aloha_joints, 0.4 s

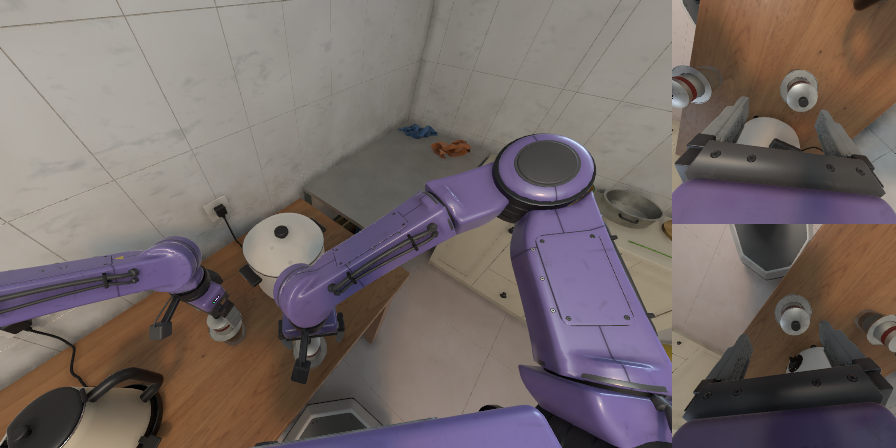R joints 116 12 67 124 -56 -74 124, 292 18 981, 0 0 -100, 0 100 0, 94. L joints 135 60 34 132 -62 -78 52, 379 240 974, 0 0 -100, 50 87 0, 94. Torso joints 806. Base. Camera 128 -9 1521, 67 -8 -74, -12 -99 0
[2.362, 1.051, 0.595, 2.301, -1.074, -1.354, 0.903, 1.00, 2.024, 0.215, 1.171, 2.170, -0.983, -1.285, 2.164, 1.00, 0.806, 0.000, 0.000, 0.000]

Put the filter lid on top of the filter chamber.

[2.361, 1.050, 0.595, 2.300, -1.075, -1.353, 0.903, 1.00, 2.060, 0.258, 1.187, 2.227, -0.949, -1.301, 2.176, 1.00, 0.806, 0.000, 0.000, 0.000]
